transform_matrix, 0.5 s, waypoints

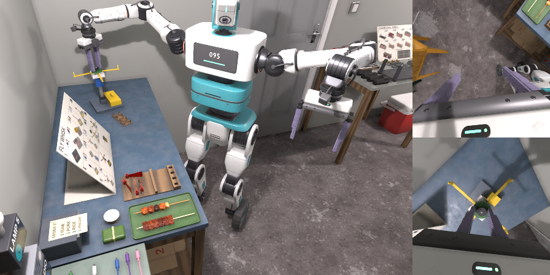R 156 -698 241, 0 0 -100, -100 -2 0, 37. L 351 472 325, 0 0 -100, 0 -100 0, 128. Base. Camera 1170 453 871, -72 -33 -60, -45 89 5
right matrix: 0.020 -1.000 -0.002 0.156 -1.000 -0.020 0.002 -0.698 -0.002 0.002 -1.000 0.241; gripper: 0.037
left matrix: 1.000 0.002 0.001 0.351 0.002 -1.000 0.000 0.472 0.001 0.000 -1.000 0.325; gripper: 0.128
base: 0.000 0.000 0.000

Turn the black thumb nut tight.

right matrix: 0.917 -0.399 -0.003 0.157 -0.399 -0.917 0.000 -0.698 -0.003 0.001 -1.000 0.241
left matrix: 1.000 0.001 0.001 0.351 0.001 -1.000 0.000 0.472 0.001 0.000 -1.000 0.325
base: 0.000 0.000 -0.001
